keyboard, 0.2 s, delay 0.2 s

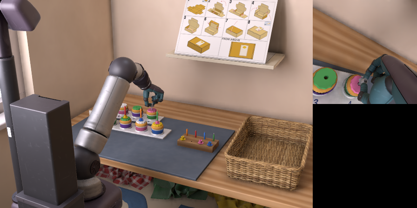R -31 750 1866, 0 100 2, 70 -2 71, 2, tips 18 34 107, 18 57 108, 7 44 69, -10 41 61, -21 40 55. Camera 830, -1 37 93, 100 2 0

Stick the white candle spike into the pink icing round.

> d1 f4 x2
